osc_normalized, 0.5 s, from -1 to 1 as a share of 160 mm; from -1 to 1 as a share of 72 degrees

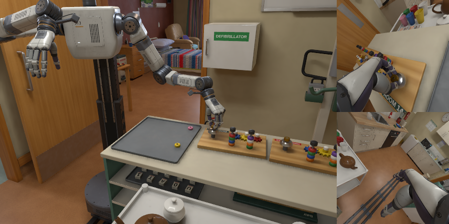R 624 21 448, 0 0 -100, 100 0 0, 96, tips 15 -12 123, 21 106 124, 4 106 125, -13 107 122, -28 104 102. L 344 658 90, -1 0 -100, -83 -56 1, 18, tips 15 -31 124, 24 -64 125, 6 -64 125, -10 -42 56, -22 -42 51. Base. Camera 1474 485 640, -92 -5 -39, -4 100 -2

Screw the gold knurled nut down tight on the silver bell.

[0.000, 0.000, 0.000, 0.000, 0.000, 0.000, -1.00, 0.000, 0.000, 0.000, 0.000, 0.000, 0.000, 0.000, 0.000, 0.000, 0.000, 0.000, 0.000, 0.000, 0.000, 0.000, -0.004, 0.006, 0.002, -0.002, -0.007, -0.767, 0.94, 0.000, 0.000, 0.000, 0.000, 0.000, 0.000, 0.000, 0.000, 0.000, -0.006, -0.009, -0.009, 0.000, 0.000, 0.000, 0.000, 0.000, 0.000]
